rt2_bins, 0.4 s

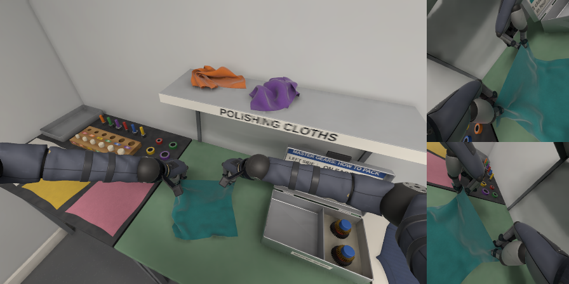R 555 -61 122, 2 1 -100, 88 48 2, 0, tips 17 43 124, 26 50 126, 6 46 125, -10 43 56, -22 41 51. L 551 131 122, 10 10 -99, -81 59 -2, 0, tips 16 -45 124, 26 -50 126, 5 -48 125, -10 -43 56, -22 -42 51. Head 0 43. Camera 133 0 722, 73 0 -68, 0 -100 0

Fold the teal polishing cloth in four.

0 153 129 104 131 123 122 255 128 128 128 128 128 128 128 128 128 128 128 128 128 128 128 153 128 104 123 123 131 255 128 128 128 128 128 128 128 128 128 128 128 128 128 128 128 128 128
